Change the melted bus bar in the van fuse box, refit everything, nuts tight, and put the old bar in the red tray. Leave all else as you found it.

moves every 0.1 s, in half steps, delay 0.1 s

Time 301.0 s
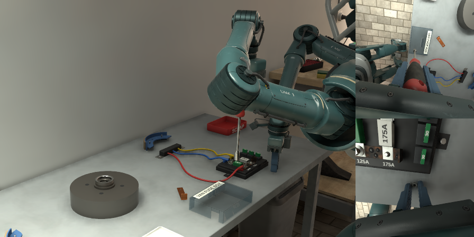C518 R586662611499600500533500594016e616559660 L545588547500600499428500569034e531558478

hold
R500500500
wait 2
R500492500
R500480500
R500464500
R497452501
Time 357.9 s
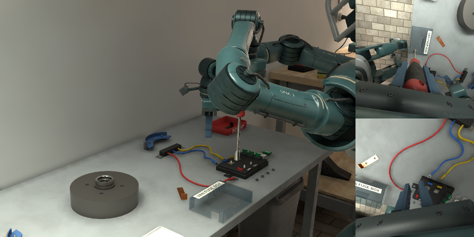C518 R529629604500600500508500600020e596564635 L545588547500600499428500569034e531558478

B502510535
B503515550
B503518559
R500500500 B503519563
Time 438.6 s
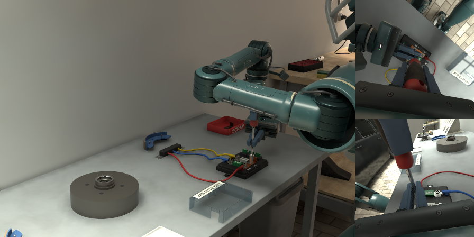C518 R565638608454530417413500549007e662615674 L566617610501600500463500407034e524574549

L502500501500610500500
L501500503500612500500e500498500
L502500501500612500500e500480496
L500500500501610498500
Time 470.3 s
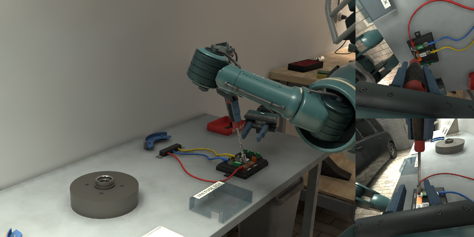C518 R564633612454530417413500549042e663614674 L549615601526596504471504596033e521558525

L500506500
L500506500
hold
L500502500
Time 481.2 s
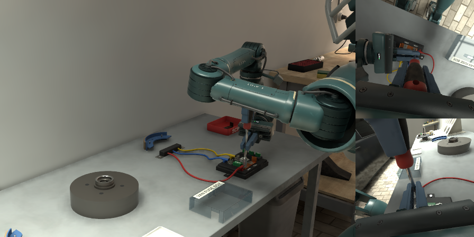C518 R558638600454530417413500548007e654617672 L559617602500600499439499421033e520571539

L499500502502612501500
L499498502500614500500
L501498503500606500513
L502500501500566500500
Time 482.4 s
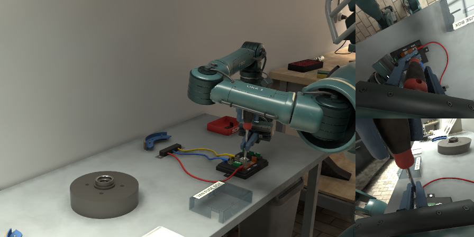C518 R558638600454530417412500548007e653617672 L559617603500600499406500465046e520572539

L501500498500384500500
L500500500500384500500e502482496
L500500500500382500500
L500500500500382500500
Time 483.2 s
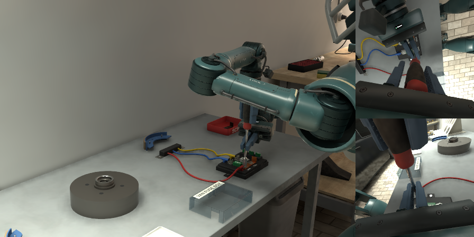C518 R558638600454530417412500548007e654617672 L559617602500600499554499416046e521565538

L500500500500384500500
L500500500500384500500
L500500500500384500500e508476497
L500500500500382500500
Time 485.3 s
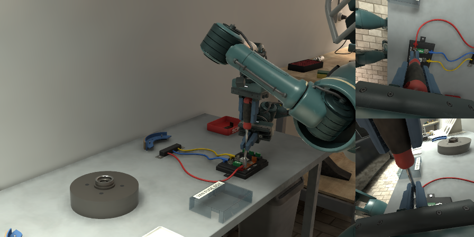C518 R558638600454530417413500548007e654617672 L559617603500600500427500568034e529545536

hold
hold
L500500500498524499500
L499500502498550499500
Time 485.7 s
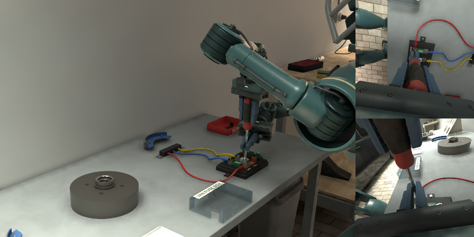C518 R558638600454530417412500548007e653617672 L559617602500600500428500569034e529545536

L500500500499578497500
L500500500501602498500
L502500501500610500500
L502500501500612500500
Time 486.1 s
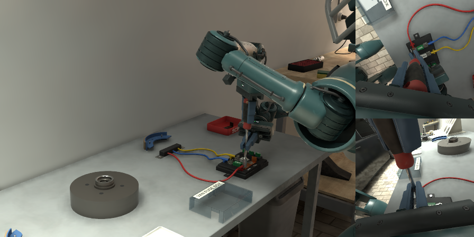C518 R558638600454530417413500548007e654617672 L559617603500600500485500599034e527550536

L500500500501612498500
L501500498501614498500
L501500498500612500500e495518502
L500498500500612500500
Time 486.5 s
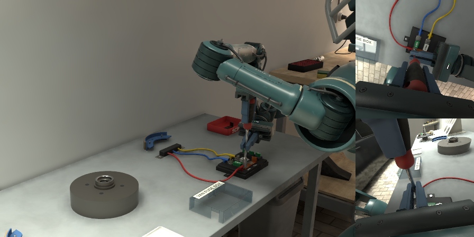C518 R558638600454530417412500548007e654617672 L559617602500600500564500577034e524556537

L500498500498612499500
L500500500500614500500
L501500498500612500500
L499500497500612500500e496514500
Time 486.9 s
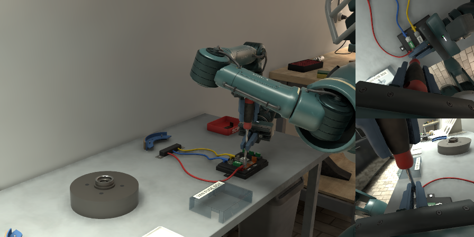C518 R558638600454530417412499548007e654617672 L559617602500600499600500502034e523560538

L498500499500614500500
L498500499500614500500
L498500499500612500500
L500500500500612500500
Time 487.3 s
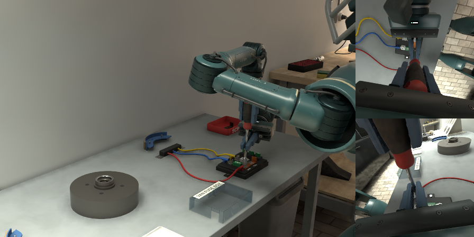C518 R558638600454530417413499548007e654617672 L559617602500600500567500426034e521565538

L500500500500612500500e498512504
L499500502500612500500
L499500502500614500500
L499500502500612500500
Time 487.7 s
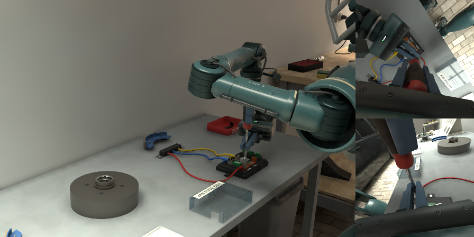C518 R558638600454530417413500548007e653617672 L559617602500600499488499401034e521568538

L499500502500612500500
L500500500502612501500e498508499
L500500500503614499500
L499498502501614498500
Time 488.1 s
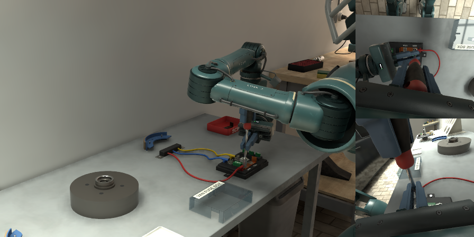C518 R558638600454530417413500548007e653617672 L559617602500600500417500444034e520571539

L499498502500612500500
L501500503500606500513
L502500501502566501500
hold
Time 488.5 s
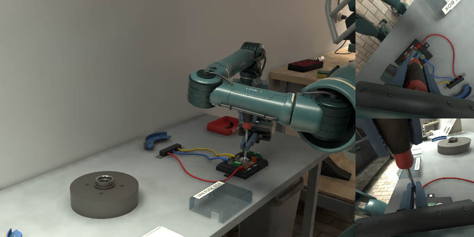C518 R558638600454530417413500549007e653617672 L559617602500600499402500519034e520575540

L499500502501504498500
hold
hold
hold
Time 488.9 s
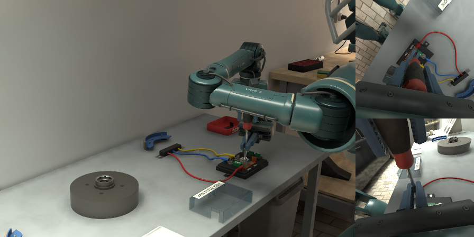C518 R558638600454530417412500548007e653617672 L559617603501600499403501523044e520575540

hold
L501500498500492500500
L501500498499450502500
L500500500499406502500e503480499
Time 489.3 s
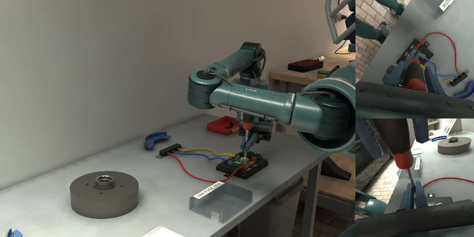C518 R558638600454530417412500548006e653617672 L559617603501600500401501516047e520575540

L500500500500388500500
L500500500500384500500
L500500500500384500500
L500500500500384500500
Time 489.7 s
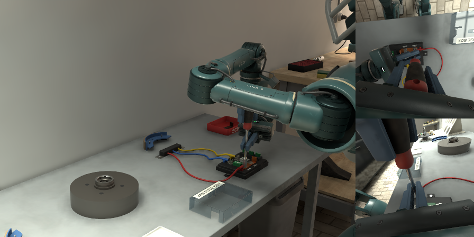C518 R558638600454530417412500548006e653617672 L559617603500600500423500436047e520572539

L500500500500384500500e502482496
L500500500500384500500
L501498498500384500500
L501500498500382500500
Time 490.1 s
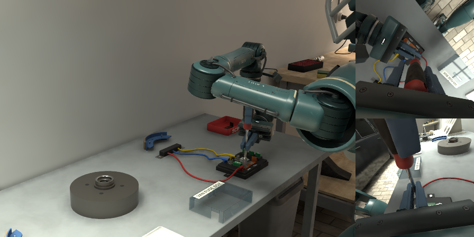C518 R558638600454530417412500548006e654617672 L559617603500600499501499400047e521568539

L498500499500384500500e504480495
L500500500500384500500
L500498500500382500500
L500500500500384500500
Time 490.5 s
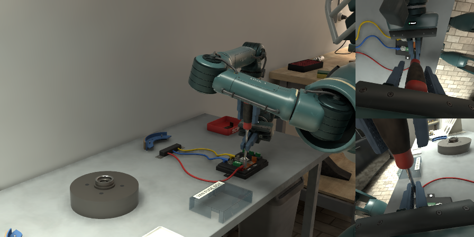C518 R558638600454530417412500548006e653617672 L559617602500600499578499437047e521565538

L500500500500384500500e505480498
L500500500500384500500
L500500500500384500500
L501500498500386500500e508474497
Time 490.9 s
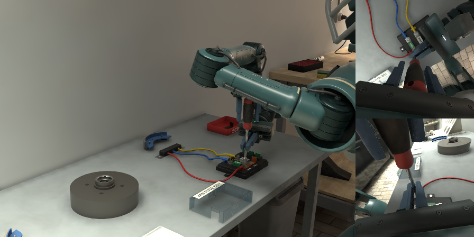C518 R558638600454530417412500548006e653617672 L559617603500600500598500521047e522561537

L500500500499384502500
L500500500499382502500
L500500500500384500500
L500500500500384500500
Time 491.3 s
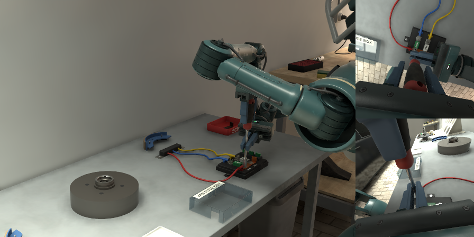C518 R558638600454530417412500548006e654617672 L559617602500600499546501589047e524555537

L500500500500384500500e514470498
L500500500500382500500
L500498500500382500500
L500500500500392500460
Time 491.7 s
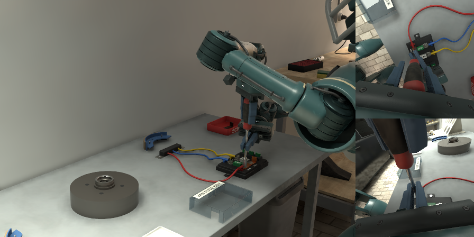C518 R558638600454530417412500548006e653617672 L559617602500600500460500592047e527549536

L500500500500432500460
L500500500500476500460
L500500500500498500463
hold
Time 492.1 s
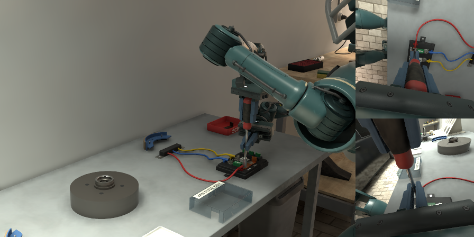C518 R558638600454530417413500548006e653617672 L559617602500600500427500568030e529546536

hold
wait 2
L500500500500522500500
L502500501500550500500
L502500501500578500500
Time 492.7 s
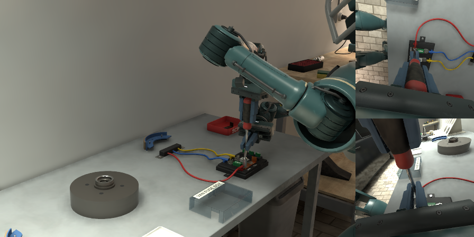C518 R558638600454530417413500548007e653617672 L559617602500600500432500573030e528547536

L500500500500600500500
L500500500501610498500
L500500500501614498500e489522500
L502500501500614500500
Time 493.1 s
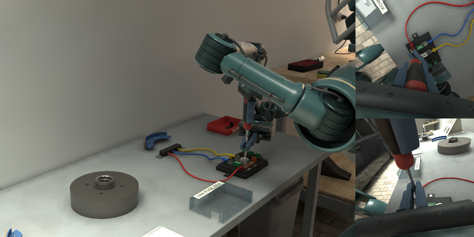C518 R558638600454530417413500548007e654617672 L559617603500600500494500600030e526552536

L502500501500612500500
L500500500500614500500
L501500498501612498500
L501500498501612498500
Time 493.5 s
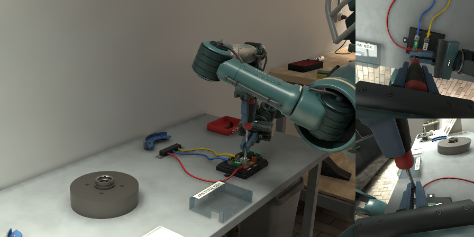C518 R558638600454530417413499548007e654617672 L559617603500600499572500569030e524557537

L500500500500612500500e495516502
L500500500500614500500
L500500500500612500500
L498500499500612500500
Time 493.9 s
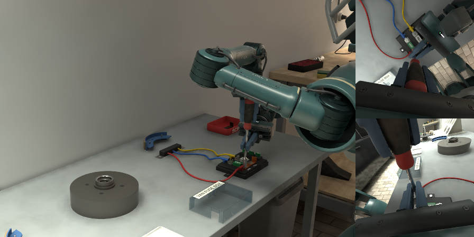C518 R558638600454530417412499548007e654617672 L559617602500600499600500491030e522561538

L498500499500612500500
L498500499500614500500
L500500500500612500500e497512501
L500500500500612500500
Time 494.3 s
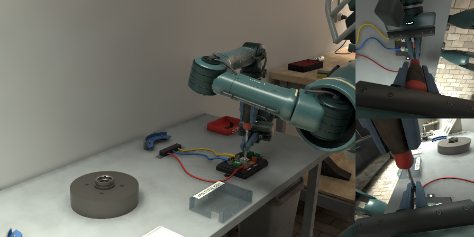C518 R558638600454530417413500548007e654617672 L559617602500600499559499419030e521566538

L500500500500612500500
L500500500500612500500
L499500502500614500500
L499500502500612500500e497512501
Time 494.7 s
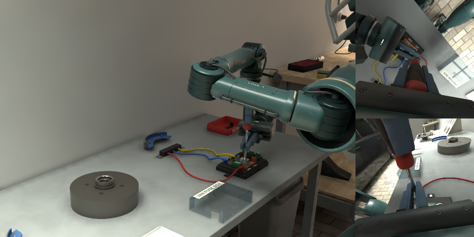C518 R558638600454530417413500548007e653617672 L559617602500600499478499403030e521570539

L499500502500612500500
L499500502500612500500
L499500502500612500500
L500500500501612498500e498510499
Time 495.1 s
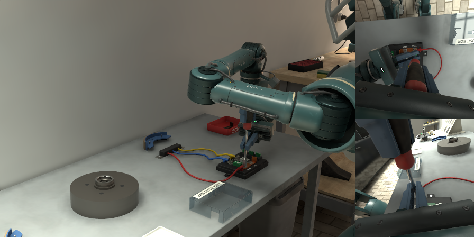C518 R558638600454530417413500549007e654617672 L559617602500600499412500453030e520573540

L500500500503606499517
L500500500502566501500
L500500500
L502500501498504499500
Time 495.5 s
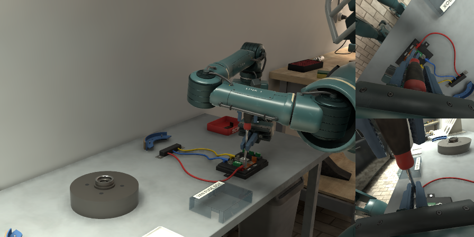C518 R558638600454530417412500548007e654617672 L559617602500600500402500521044e520575540

L500500500498492499500
L500500500500452500500
L500500500500408500500
L500500500500388500500
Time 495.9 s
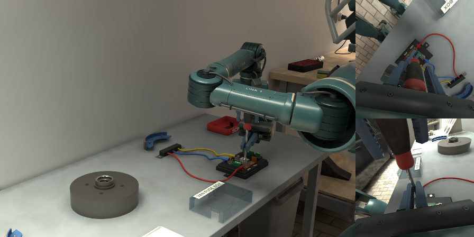C518 R558638600454530417412500548006e654617672 L559617603500600499400500508047e520575540

L500500500500384500500e501480494
L501500498500386500500
L501500498500384500500
L500500500500384500500
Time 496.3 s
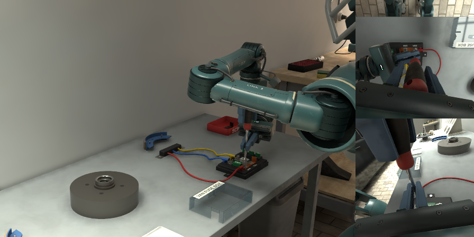C518 R558638600454530417412500548006e653617672 L559617602500600499429500430047e520571539

L500500500500384500500
L500500500500386500500
L500500500500386500500e505476498
L500500500500386500500
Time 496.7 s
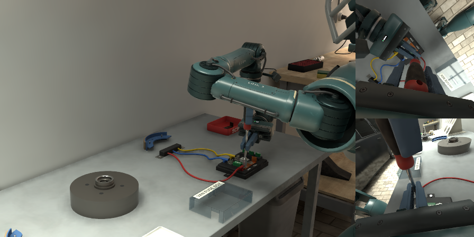C518 R558638600454530417412500548006e653617672 L559617602500600499509499400047e521569539

L500498500500386500500
L500498500500386500500
L500500500499386502500
L500500500499386502500
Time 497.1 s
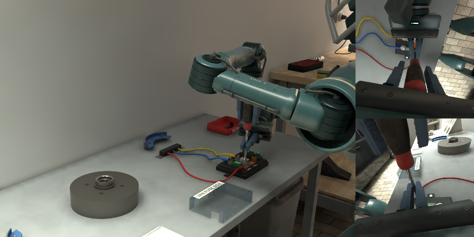C518 R558638600454530417412500548006e653617672 L559617602500600500582499442047e521564538

L500500500500386500500e506478496
L500500500500384500500
L500500500500386500500
L500500500500386500500
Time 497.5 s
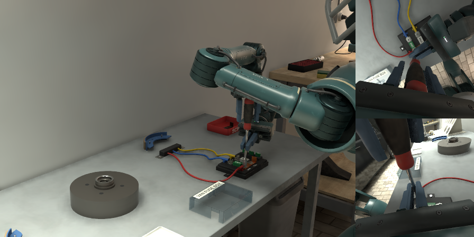C518 R558638600454530417412500548006e653617672 L559617602500600499597500526047e523560537

L501500498500386500500
L500500500500384500500e512470499
L500500500500386500500
L500498500499386502500
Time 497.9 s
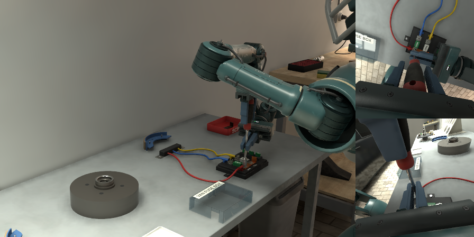C518 R558638600454530417412500548006e653617672 L559617602501600499542500591047e524555536

L503500499499386502500
L500500500500384500500
L500500500500392500460
L500500500500434500460
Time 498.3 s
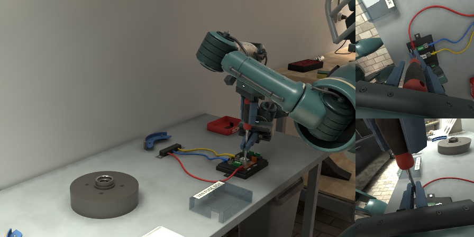C518 R558638600454530417412500548006e653617672 L559617602500600500458500591047e527549536

L500500500500478500460
L500500500500498500466
hold
hold
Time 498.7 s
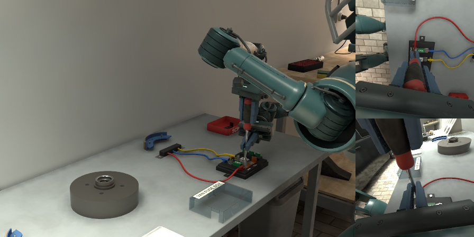C518 R558638600454530417412500548006e653617672 L559617602500600500433500575034e528548536

L500500500500524500500
L500500500500548500500
L500500500500568500500
L500500500500584500500
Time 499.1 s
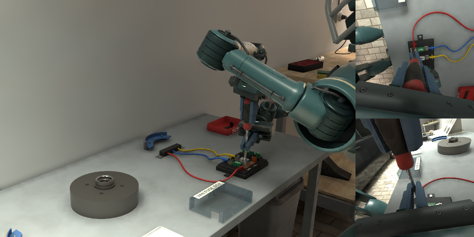C518 R558638600454530417413500548007e653617672 L559617602500600500453500588034e527549536

L500500500500590500500e493516501
L500500500500590500500
L500500500500590500500
L500500500500590500500
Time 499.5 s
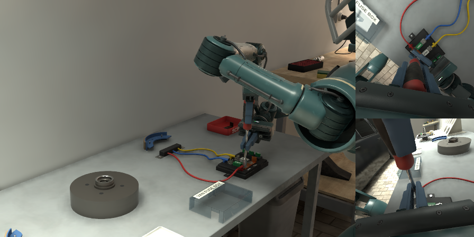C518 R558638600454530417413500548007e654617672 L559617602500600499519501598034e525553537

L500500500500590500500
L500500500500590500500
L500500500501588498500
L498500499501590498500e496512500
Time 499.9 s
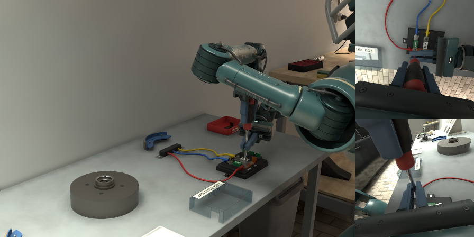C518 R558638600454530417413500548007e654617672 L559617602500600499576501565034e523558537

L500500500500592500500
L500500500500592500500
L500500500500590500500
L498500499500588500500
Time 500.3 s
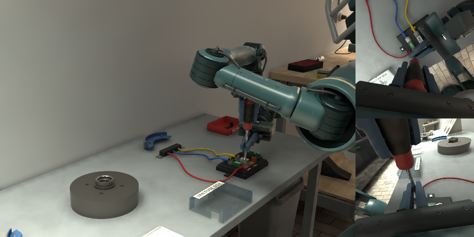C518 R558638600454530417413500548007e654617672 L559617602500600499600500501034e522561537

L498500499500588500500
L498500499500590500500
L500500500500590500500
L500500500500592500500e499508502
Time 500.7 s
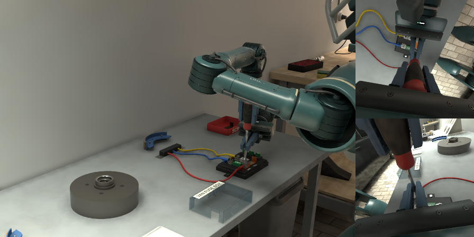C518 R558638600454530417413500548007e654617672 L559617602500600500578500438034e521565538

L500500500500590500500
L499500502500590500500
L499500502500592500500
L499500502500588500500
